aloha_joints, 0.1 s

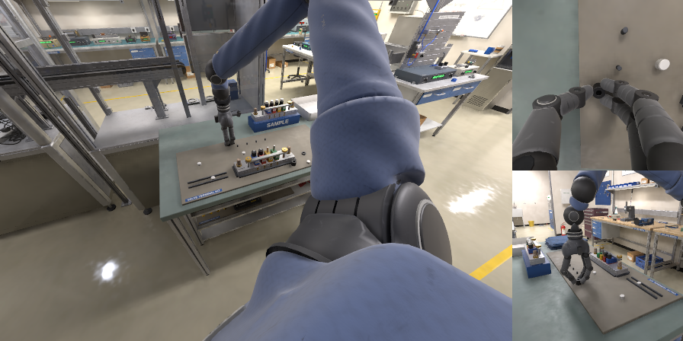R joints -45 136 16 98 -47 25 -21, 755 -557 38, 0 0 -100, -90 44 0, 10, tips 0 -18 176, 15 14 178, -15 15 178. Torso joints 597. Base. Head -48 44. Camera 111 -69 586, 48 -53 -70, -74 -67 0
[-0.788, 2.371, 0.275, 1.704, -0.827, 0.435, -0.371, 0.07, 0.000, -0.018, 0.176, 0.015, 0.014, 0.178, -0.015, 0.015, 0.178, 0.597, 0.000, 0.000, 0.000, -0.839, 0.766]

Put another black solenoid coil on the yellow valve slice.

[-0.769, 2.371, 0.270, 1.710, -0.836, 0.443, -0.374, 0.00, 0.000, -0.013, 0.174, 0.015, 0.010, 0.176, -0.015, 0.010, 0.176, 0.597, 0.000, 0.000, 0.000, -0.838, 0.766]
